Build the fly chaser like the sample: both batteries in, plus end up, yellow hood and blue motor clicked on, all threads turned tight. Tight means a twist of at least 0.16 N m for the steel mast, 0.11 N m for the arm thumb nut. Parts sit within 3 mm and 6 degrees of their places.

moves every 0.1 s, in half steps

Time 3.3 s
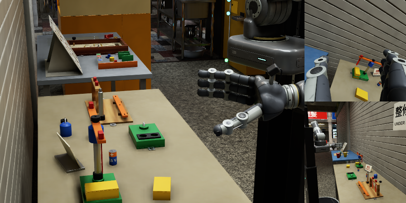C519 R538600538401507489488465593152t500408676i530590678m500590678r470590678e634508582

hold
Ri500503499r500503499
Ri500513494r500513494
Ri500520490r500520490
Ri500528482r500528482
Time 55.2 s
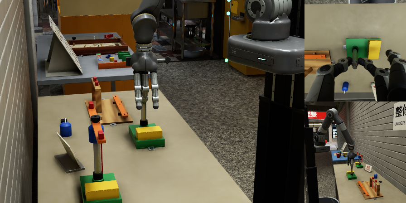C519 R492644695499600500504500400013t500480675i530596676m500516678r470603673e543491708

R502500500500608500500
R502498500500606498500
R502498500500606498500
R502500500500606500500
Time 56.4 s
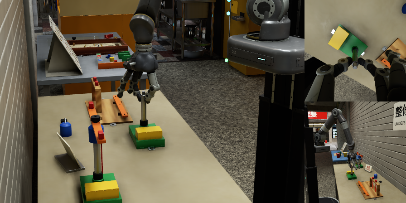C519 R492644695499600500434499575013t500480675i530596676m500516678r470602674e533485684

R503498497498606498500
R503498497500606498500
R503498495500608500500
R503498497498608500500
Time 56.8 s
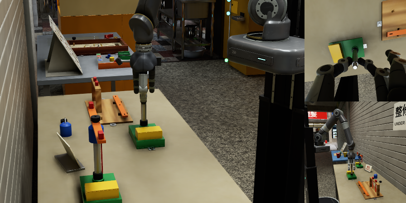C519 R492644695499600501501499600013t500480675i530596676m500516678r470602674e530485676

R503498497498606500500
R503498495498606498500
R501498496498606498500
R502498498500606500500
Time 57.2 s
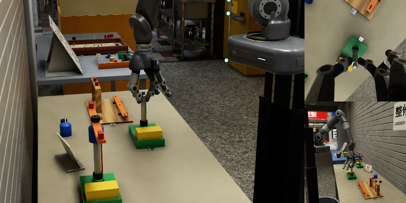C519 R492644695500600500580500559013t500480675i530596676m500516678r470602674e527487667

R503498495500606500500e489508459
R502498498500606500500
R502498498498606500500
R502498498498606500500
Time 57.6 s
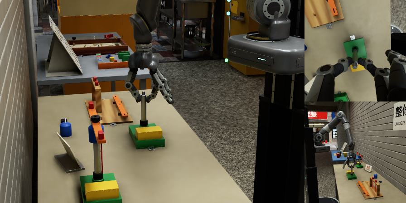C519 R492644695500600500600500492013t500480675i530596676m500516678r470602674e524489657

R502498498500606500500
R502498498500600500500e488518452
R502498498500564500500
R502498498500524500500
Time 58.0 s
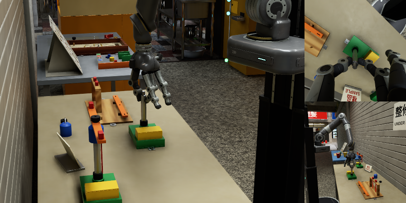C519 R492644695500600500570500429013t500480675i530596676m500516678r470602674e521493647

hold
hold
R502498498500496500500t500522490i500499500m500466482r500506497
R502498498500494500500t500508497m500486495r500502499
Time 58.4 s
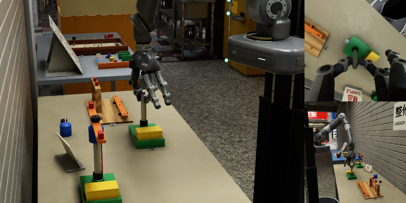C519 R492644695500600500571500429013t500480675i530595676m500516678r470604673e521493647

R502498498500492500500t500499500i500501500m500501500r500499500
R502500498500484500500t500498500i500501500m500502500r500497502
R502500500500450500500t500498500m500503500
R502500500500412500500t500497500m500504500r500497502
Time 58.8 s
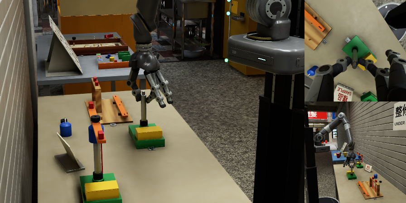C519 R492644695500600500588500452019t500476676i530596676m500519678r470603674e522492649

R500500500500396500500t500495500i500513493m500507500r500510494e518478553
R500498500500394500500t500494500i500520488r500514491
R500498502500394502500t500496500i500520487r500519486
R498500500500394502500t500499500i500514490r500512490
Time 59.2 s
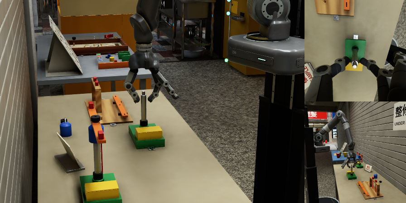C519 R493644695500600500598500522030t500471676i530612667m500525678r470613666e525488661

R500500500500396500500t500501500i500511491r500509492
R498498500500396500500i500508494r500506495
R500500500500394500500i500506495r500505496
R500500500500394500500t500501500
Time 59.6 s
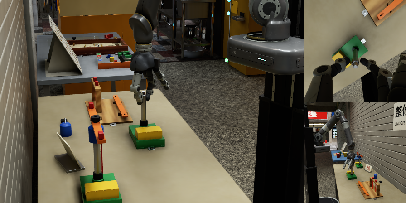C519 R492644695500600500541500591030t500472676i530624657m500525678r470624658e528486669

R500500500500396500500e516494546
R500498500500396500500
R500498502500396500500
R500500500500396500500
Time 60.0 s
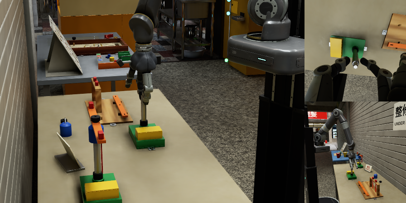C519 R492644695500600500462500592029t500473676i530625657m500525678r470624657e531485678

R500500500500396500500
R500500500500396500500
R500500500500394500500
R500500500500396500500
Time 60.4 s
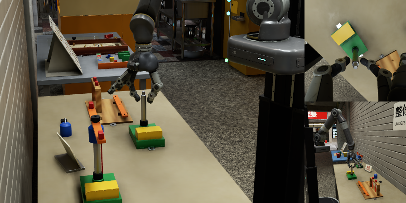C519 R492644695500600500406500535029t500473676i530625657m500525678r470624657e534485686

R500500500500396500500
R502500502500396500500
R502500502500396500500e517508541
R500500500500396500500
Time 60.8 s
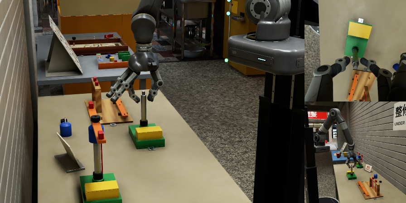C519 R492644695500600500410500456029t500473676i530625657m500525678r470624657e537487694

R500500500500396500500
R500500500500394500500
R500500500502394500500
R500500500502396500500
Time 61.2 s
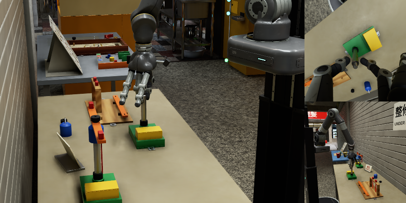C519 R492644695500600500462500408029t500473676i530625657m500525678r470624657e541489702

R500500500500396500500e517514541
R500500500500396500500
R500500502500394500500
R500500500500394500500
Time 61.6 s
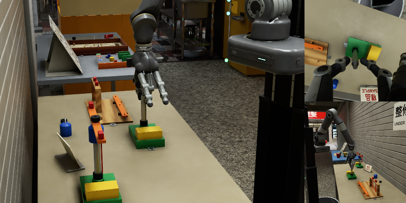C519 R492644695500600500551500414029t500473676i530625657m500525678r470624657e544492710

R498500500500396500500
R500500500500404500500
R500500500500440500500
R500500498500480500500
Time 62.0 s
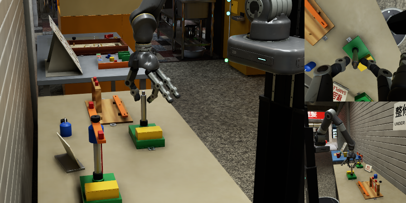C519 R492644695500600500589500455029t500473676i530625657m500525678r470624657e546494715

hold
hold
Rt500503500m500497500
R502500500500502500500t500505500m500495500
R502500500500504500500t500505500m500495500e503502505
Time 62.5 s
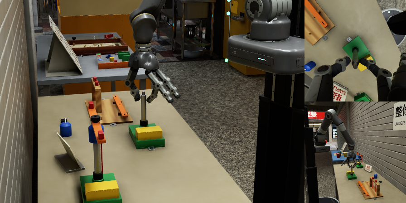C519 R492644695500600500589500454025t500475676i530625657m500523678r470624657e546494715

R500500500500504500500t500505500m500495500
R500500500500504500500t500505500m500495500
Rt500505500m500495500
R500500500500504500500t500504498i500499501m500493497
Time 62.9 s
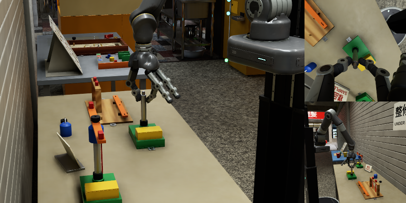C519 R492644695500600500588500452017t500479676i530625657m500519679r470624657e546494715

R500500500500512500500t500514494i500494505m500477490r500495504
R500500500500546500500t500524488i500493506m500463480r500493506
R500500500500584500500t500527487i500493506m500460477r500493506
R500498500500602500500t500527487i500492506m500460477r500492506
